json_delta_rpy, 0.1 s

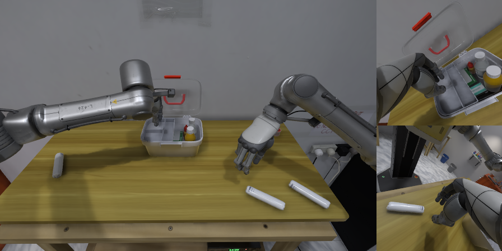R 529 -146 849, -1 3 -100, -62 78 3, 37, tips 14 24 134, 26 78 135, 7 77 135, -11 44 71. L 685 170 883, 1 0 -100, -100 -9 -1, 18, tips 16 -34 134, 25 -68 136, 6 -68 136, -11 -44 72. Base. Head 5 37. Camera 143 7 1274, 80 7 -60, 9 -100 0

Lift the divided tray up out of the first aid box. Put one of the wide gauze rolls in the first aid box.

{"right": {"position": {"x": -9.1, "y": -9.7, "z": -4.1}, "rotation": {"roll": -0.1, "pitch": -0.2, "yaw": 4.0}}}
